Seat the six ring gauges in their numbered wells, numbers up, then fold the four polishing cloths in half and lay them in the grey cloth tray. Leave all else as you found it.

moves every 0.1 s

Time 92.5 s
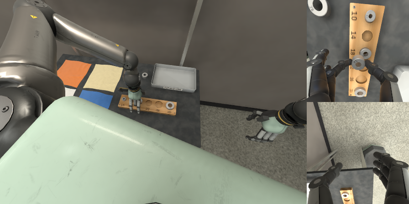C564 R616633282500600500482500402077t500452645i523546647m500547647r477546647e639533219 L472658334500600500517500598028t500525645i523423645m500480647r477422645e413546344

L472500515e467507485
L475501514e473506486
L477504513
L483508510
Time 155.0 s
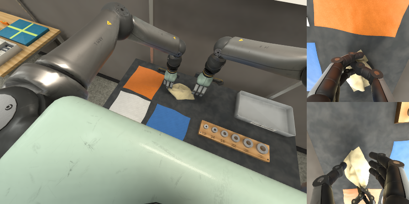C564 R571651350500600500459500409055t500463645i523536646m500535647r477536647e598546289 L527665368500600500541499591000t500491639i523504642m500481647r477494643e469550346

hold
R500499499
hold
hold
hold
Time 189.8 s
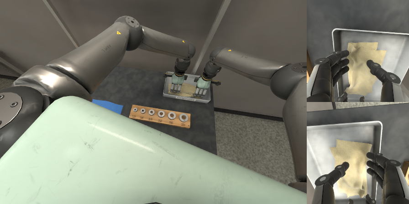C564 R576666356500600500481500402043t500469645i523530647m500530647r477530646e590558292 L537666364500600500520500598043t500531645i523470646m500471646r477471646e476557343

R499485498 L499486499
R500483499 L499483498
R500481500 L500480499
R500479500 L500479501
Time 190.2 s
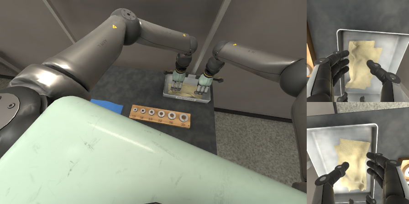C564 R576659357500600500481500402043t500469645i523530647m500530647r477530646e592553292 L537659364500600500520500598043t500531645i523470646m500471646r477471646e475553344

R500479501 L500479502
R500479503e495487503 L499479503
R500479503 L499480503e503487501
R500480504 L500480504
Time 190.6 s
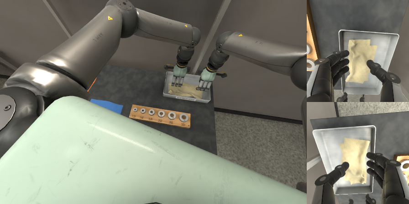C564 R577649358500600500481500402043t500469645i523530647m500530647r477530646e593546292 L537650366500600500520500598043t500531645i523470646m500471646r477471646e474546344

R500482503 L501482503
R500485502 L500485503
R500489501 L500489502
R500493501 L500492501
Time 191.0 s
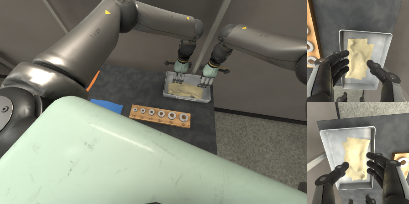C564 R577644360500600500481500402043t500469645i523530647m500530647r477530646e592543292 L538644367500600500520500598043t500531645i523470646m500471646r477471646e473542344

R500496500
hold
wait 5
Li500499500m500505502r500505502
Lm500512497r500512497
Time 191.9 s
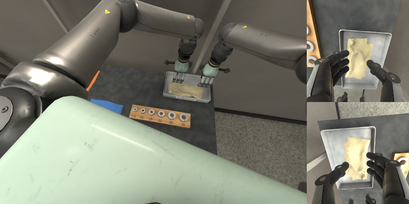C564 R577643360500600500481500402043t500469645i523530647m500530647r477530646e592542292 L538644368500600500520500598043t500531645i523470646m500471647r477471647e474542344

Lm500512497r500512497
Lm500512497r500512497
Lm500511496r500511496
Lm500511496r500511496
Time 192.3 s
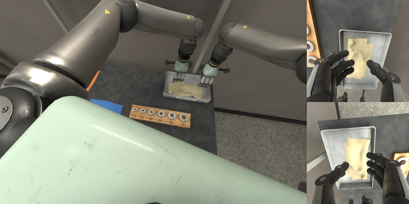C564 R577643360500600500481500402043t500469645i523530647m500530647r477530646e592542292 L538644368500600500520500598028t500531645i523469646m500486643r477486643e474542344

Lm500511495r500511495
Lm500511495r500511495
Lm500510494r500510494
Lm500510494r500510494
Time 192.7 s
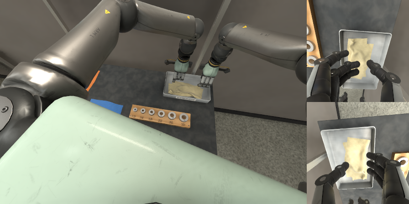C564 R577643360500600500481500402043t500469645i523530647m500530647r477530646e592542292 L538644368500600500520500598014t500531645i523469646m500499637r477499637e474542344

Lm500510493r500510493
Lm500509493r500509493
L499500499m500511491r500511491
L499506502500503500500m500510491r500510491
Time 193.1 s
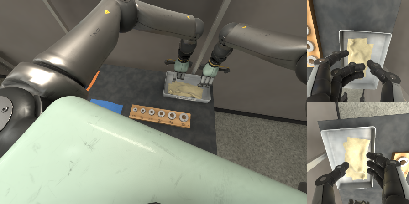C564 R577643360500600500481500402043t500469645i523530647m500530647r477530646e592542292 L538644368500600500520500598003t500531645i523469646m500511628r477511628e474542344

L499514506500507500500m500510490r500510490
L499524511500511500500m500508491r500508491
L499531515500514500500m500505492r500505492
L500534515500516500500m500503494r500503494
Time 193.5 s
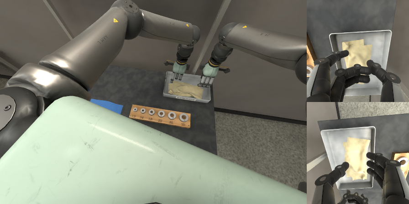C564 R577643360500600500481500402043t500469645i523530647m500530647r477530646e592542293 L538654373500600500535501594000t500531645i523469646m500521617r477521617e478548343

L500534514501516500500m500501495r500501495
L500531509501511499500m500501495r500501495
L499526504501507499500m500501495r500500495
R499498498 L498520501m500500495r500500495
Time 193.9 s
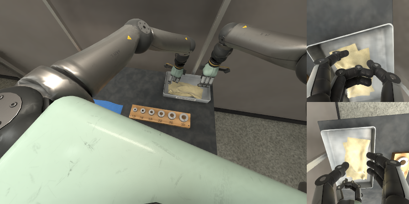C564 R577644360500600500481500402043t500469645i523530647m500530647r477530646e592542292 L538668378500600500551500586000t500531645i523469646m500523611r477523611e484558338

L498513499m500500495r500500495
L499506499m500500495r500500495
Lm500500495r500500495
Lm500500495r500500495
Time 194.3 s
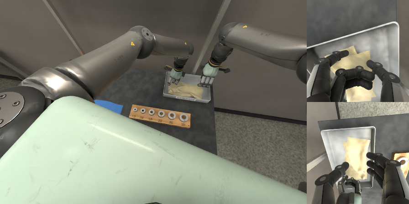C564 R577643360500600500481500402043t500469645i523530647m500530647r477530646e592542292 L538672378500600500552500586000t500531644i523469646m500523605r477523604e486561337

Lm500500495r500500495
Lm500499495r500499495
Lm500499496r500499496
hold
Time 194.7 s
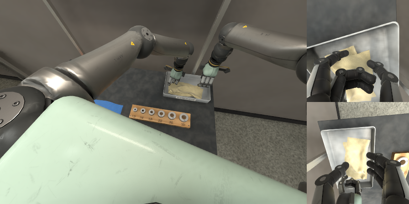C564 R577643360500600500481500402043t500469645i523530647m500530647r477530646e592542292 L538672378500600500551499586000t500532645i523469646m500522598r477522598e486561337

hold
L499501498
L499504498
L499506497
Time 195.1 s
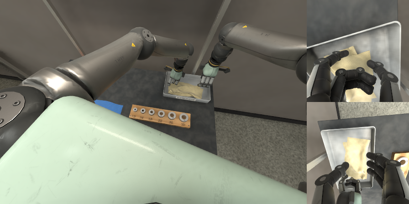C564 R577643360500600500481500402043t500469645i523530647m500530647r477530646e592542292 L538674378500600500551500586000t500532645i523469646m500522597r477522597e486562337

L499507497
L499506498
L499505498
L498502498500500500500
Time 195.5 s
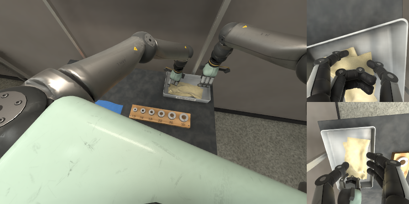C564 R577643360500600500481500402043t500469645i523530647m500530647r477530646e592542292 L538676378500600500551500586000t500531645i523469646m500522597r477522597e488565335

L498500498
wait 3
L498501498
hold
hold
Li500507502
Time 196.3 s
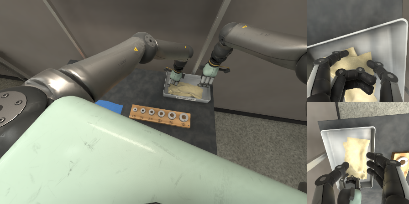C564 R577643360500600500481500402043t500469645i523530647m500530647r477530646e592542293 L538676378500600500551500586000t500531645i523469646m500522597r477522597e488565335

Li500506502
Li500506502
Li500508501
Li500508501
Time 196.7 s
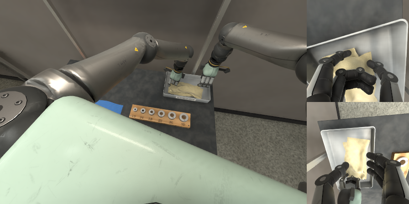C564 R577643360500600500481500402043t500469645i523530647m500530647r477530646e592542293 L538676378500600500551500586000t500532645i523477648m500522597r477522597e489565335

Li500509500
Li500510499
Li500510499
Li500509499
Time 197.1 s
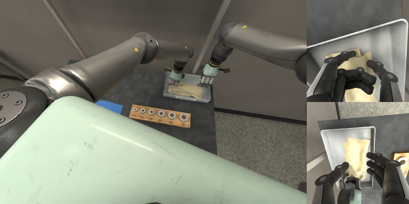C564 R577643360500600500481500402043t500469645i523530647m500530647r477530646e592542293 L538676378500600500551500586000t500531645i523488647m500522597r477522597e489565335

hold
hold
hold
L497502497503500498500
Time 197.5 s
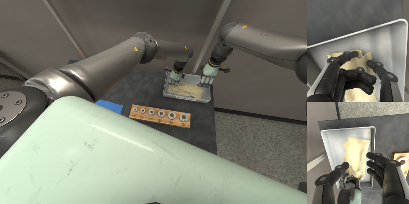C564 R577643360500600500481500402043t500469645i523530647m500530647r477530646e592542293 L538676378501600501551499586000t500531645i523492646m500522597r477522597e488565335

L497501496506500496500e478499512
L497500497508500495500e474499513
L497499497509500494500
L498499497509500494500i500498501
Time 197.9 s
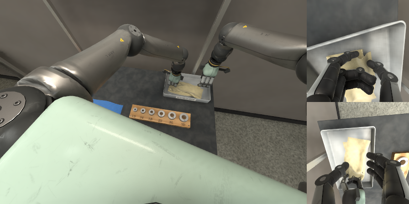C564 R577643360500600500481500402043t500469645i523530647m500530647r477530646e592542292 L538676377508599514551484585000t500532645i523494646m500522597r477522597e477563341

L499499498508500495500
L500498498505500497500
hold
L500498499
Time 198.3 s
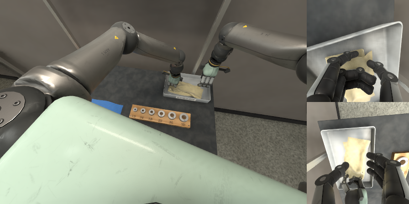C564 R577643360500600500481500402043t500469645i523530647m500530647r477530646e592542292 L538676377512597519550477584000t500532645i523493646m500522597r477522597e472562344

L499497499
L499496498
L499496498
L499496499
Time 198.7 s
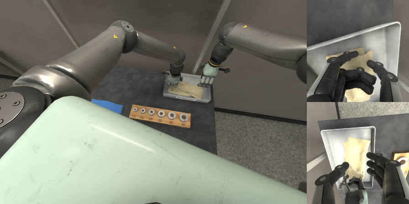C564 R577643360500600500481500402043t500469645i523530647m500530647r477530646e592542292 L538675377512597519550477584000t500532645i523492647m500522598r477522597e471561344

L499496499
L499495499
L499495499
L500495499
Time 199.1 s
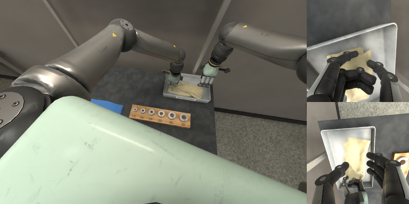C564 R577643360500600500481500402043t500469645i523530647m500530647r477530646e592542292 L538673377512597519550477584000t500532645i523492647m500522598r477522597e470560344

L500495499
L499494499
L499494498
L500493498
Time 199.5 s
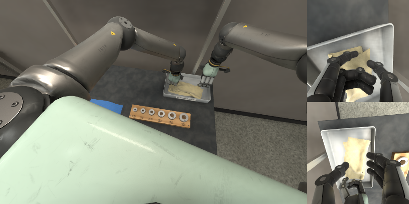C564 R577643360500600500481500402043t500469645i523530647m500530647r477530646e592542292 L538671377512597519550477584000t500532645i523492647m500522597r477522597e470559345

L500493499
L499493499
L499493498
L499492498499496500500
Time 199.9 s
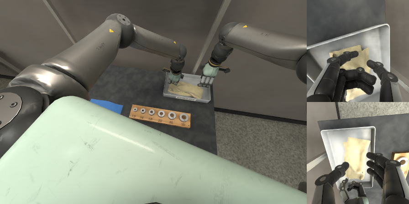C564 R577643360500600500481500402043t500469645i523530647m500530647r477530646e592542292 L538668377512597519549478584000t500532645i523492647m500522597r477522597e469557345

L499492498499491500500
L499492498499487499500
L499492497498484499500
L499491498498483499500
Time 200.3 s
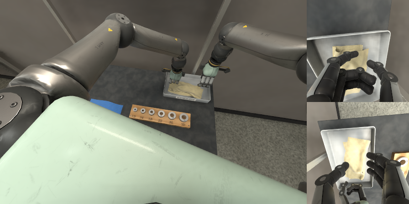C564 R577643360500600500481500402043t500469645i523530647m500530647r477530646e592542292 L537665376509598519530479593000t500532645i523492647m500522597r477522597e469556345

L500491498498483499500
L499491497497482499500
L499490497497482499500
L499490497498482499500
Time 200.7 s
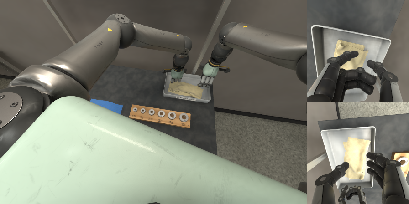C564 R577643360500600500481500402043t500469645i523530647m500530647r477530646e592542292 L537661376505598517503483599000t500532645i523492647m500522597r477522597e470557345

L499491497498483499500
L499491497498483499500
L499491497498482499500
L499491497497482499500
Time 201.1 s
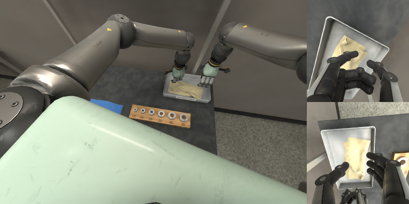C564 R577643360500600500481500402043t500469645i523530647m500530647r477530646e592542292 L537657375503599514476487596000t500532645i523492647m500522597r477522597e470557345

L499491496497482499500
L499490496498482499500
L499490497498483499500
L498491497497483499500
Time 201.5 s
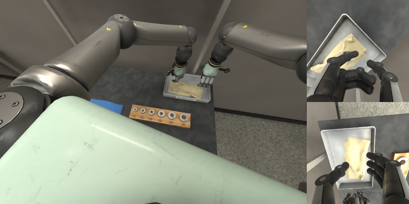C564 R577643360500600500481500402043t500469645i523530647m500530647r477530646e592542292 L537653374501599511451491587000t500532645i523492647m500522597r477522597e470557345

L498492496497483499500
L499491497498482499500e507494499
L499491497498482500500e509489498
L499491497498484499500e508489500
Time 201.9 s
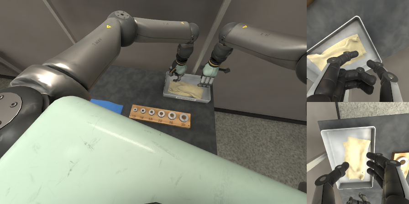C564 R577643360500600500481500402043t500469645i523530647m500530647r477530646e592542292 L537650373499600507429494571000t500532645i523492647m500522597r477522597e472555344

L498492497498485499500e505492500
L498492498498486499500e506492500
L498493498498488499500e506491500
L499495498499493499500
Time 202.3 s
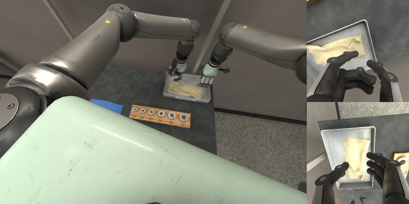C564 R577644360500600500481500402043t500469645i523530647m500530647r477530646e592543292 L536648372499600504417497556000t500532645i523492647m500522597r477522597e472550345

L500498498500497500500
hold
hold
L499496499499496499500e503497500
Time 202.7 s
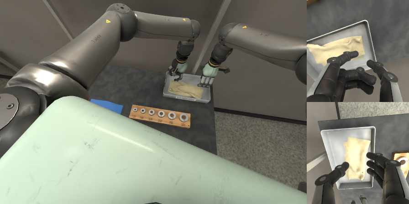C564 R577644360500600500481500402043t500469645i523530647m500530647r477530646e592543292 L536648372499600504416497554000t500532645i523492647m500522598r477522597e472550345

L498494498499491499500e503492500
L498494498499490500500e505491498
L499494497499490499500e505492499
L499495497499491499500
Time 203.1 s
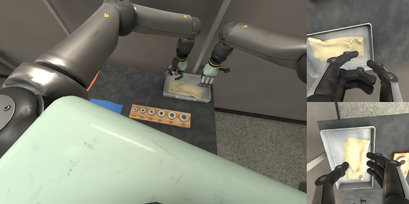C564 R577643360500600500481500402043t500469645i523530647m500530647r477530646e592543292 L536645372500600502409499541000t500532645i523492647m500522597r477522597e472546345

L499495498499493500500
L498498498499494500500
L499496499499495499500
L499497499499496500500
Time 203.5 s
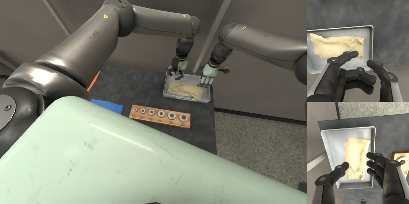C564 R577644360500600500481500402043t500469645i523530647m500530647r477530646e592543292 L536645371500600500405500532000t500532645i523492647m500522597r477522597e471546345

L499498498500496500500e505496499
Le503498499
hold
hold
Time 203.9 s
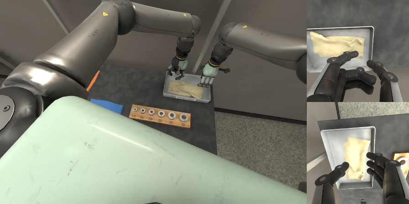C564 R577643360500600500481500402043t500469645i523530647m500530647r477530646e592542292 L536643371500600500405500530000t500532645i523492647m500522597r477522597e472544345

hold
hold
Rt500508500i500495500m500507500r500496500
Rt500505502i500494500r500494500
Rt500505501i500492498m500507500r500492498
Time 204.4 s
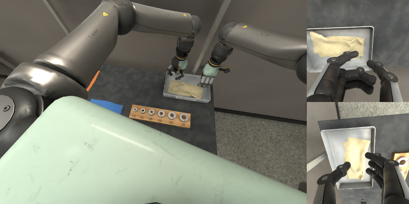C564 R577643360500600500481500402044t500473646i523525647m500535647r477526646e592542292 L536644371500600500405500530000t500532645i523492647m500522597r477522597e472544345

Rt500506501i500492498m500506500r500492498
Rt500508500i500492498m500505500r500492498
Rt500508500i500492498r500492498
Rt500509499i500493498r500493498
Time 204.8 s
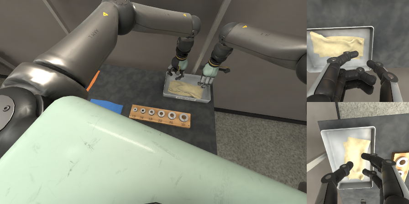C564 R577643360500600500481500402042t500481646i523516644m500540647r477516644e592542292 L536644371500600500405500530000t500532645i523492647m500522597r477522597e472544345

Rt500507499i500493497r500493497
Rt500505499i500493497r500493497
Ri500493497r500493497
Ri500493497r500493497
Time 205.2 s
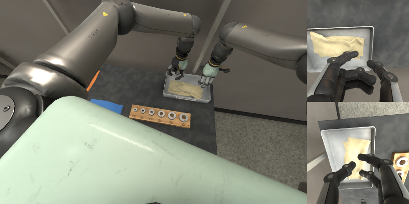C564 R577643360500600500481500402037t500486645i523508641m500540647r477508640e592542292 L536644371500600500405500530000t500532645i523492647m500522597r477522597e472544345

Ri500493497r500493497
Ri500493497r500493497
R499501498i500493496r500493496 L499498499
R499505498i500493496r500493496e496507502 Le503502499
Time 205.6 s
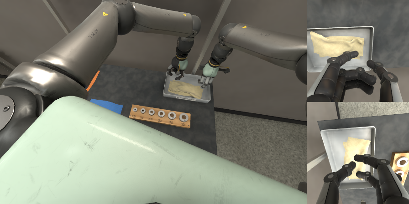C564 R577644360500600500481500402036t500486645i523499637m500540647r477500636e592542292 L536643371500600500405500530000t500532645i523492647m500522597r477522597e472544345

R500509499i500494496r500494496e496512502 Le503505499
R500512499i500494496r500494496e496516502 Le502507499
R500514499i500494496r500494496e497518502 L500497499e502507499
R499517498i500494496r500494496e497520502 L500498498e502509499
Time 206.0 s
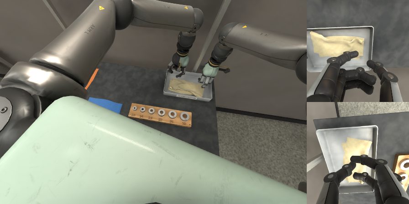C564 R577643360500600500481500402036t500486645i523492632m500540647r477493632e592541293 L536636371500600500405500530000t500532645i523492647m500522597r477522597e471539345

R499518498i500494495r500494495e497521502 Le501510499
R500517498i500494495r500494495e497521502 Le501510499
R500517498i500494495r500495495e496520502 Le502509498
R500516499i500496496r500495495e496519502 L499499499e503508498
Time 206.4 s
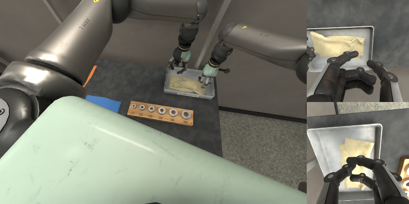C564 R577644360500600500481500402036t500487645i523485626m500540647r477486626e592541293 L536628371500600500405500530000t500532645i523492647m500522597r477522597e470535345

R499514499i500497497r500496496e496518502 Le503509498
R499510499i500499497r500497496e496515502
R499507498i500499497 L499500499
R500504498r500499497e497506502 Le504505499
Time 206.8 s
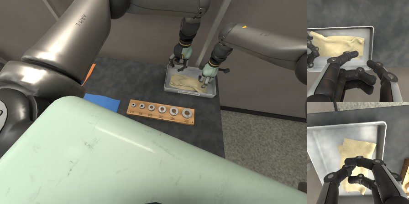C564 R577644360500600500481500402036t500487645i523483622m500540647r477483621e592543293 L536624372500600500405500530000t500532645i523492647m500522597r477522597e469532345

R500501498i500499497
Rr500499497
Ri500499497
Rr500499497
Ri500499496r500499497 Lt500502501i500496501m500498505r500499505
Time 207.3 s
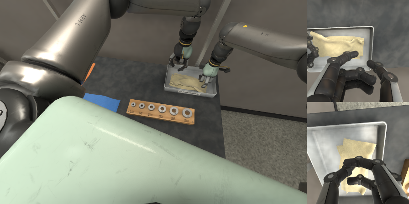C564 R577643360500600500481500402036t500487645i523482619m500540647r477482617e592542293 L536623372500600500405500530000t500532645i523492647m500522598r477522597e469532345

R501500500500499500500 L500499498500504500500t500526502i500471500m500457545r500457545
R503500502500498499500 L500499498500509500500t500535500i500469500m500440548r500440548e505495498
R506501505500495497500 L499499499500517500500t500527498i500476499r500444535
R509502509500493496500 L499499499500525500500t500511497
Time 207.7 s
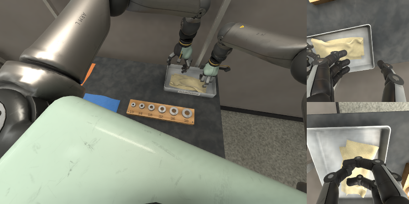C564 R579644362503600500487500401036t500487645i523482616m500540647r477481616e589542294 L536624371500600500412500548075t500561646i523463647m500468646r477468646e470531345

R511502511500492495500 L499500499500530500500t500500498
R512502512500491494500 L499499499500534500500t500495499
R512503513500490494500 L499499499500536500500t500492499
R512504512500490494500 L499499498500536500500t500490499e507491496
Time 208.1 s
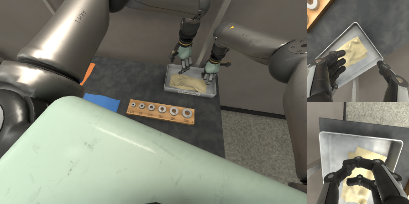C564 R585646368511599500501500400036t500487645i523482616m500540647r477481616e580545298 L536624371500600500448500585077t500556645i523461647m500462646r477461647e470528344

R511506510501491494500e476520507 L500499498500536500500t500488500
R509509506501492495500e480523504 L500499499501535500500t500488500
R506512502500495497500e481520502 L500499499501533500500t500492500
R503511499e486516502 L499500498500529501500t500495500
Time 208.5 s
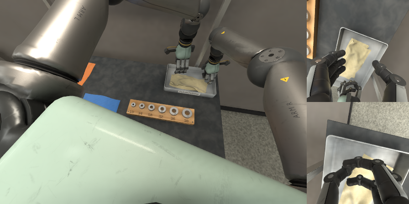C564 R589650372517599501511499401036t500487645i523482616m500540647r477481616e572552300 L536624371500600500497500600066t500545645i523461647m500462646r477461647e471523342

R501508498e490513501 L499499499500523501500t500495500
R500506497e492511500 L500499499500517500500i500502500m500502500r500502500
R500503497e494508499 L500499499500509500500t500491499i500505499m500504499r500505499
Re496505500 L500499499500503500500t500499500i500499500m500499500r500500499
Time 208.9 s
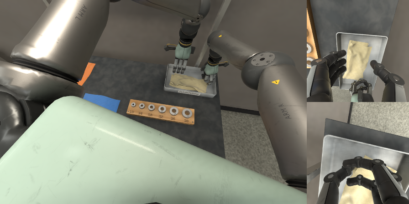C564 R589653372517599502511500401036t500487645i523482616m500540647r477481616e570555300 L536624371500600500519500598058t500539645i523464646m500464646r477464646e473521341

Li500498500r500498500
Lt500502500
hold
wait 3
R500498495
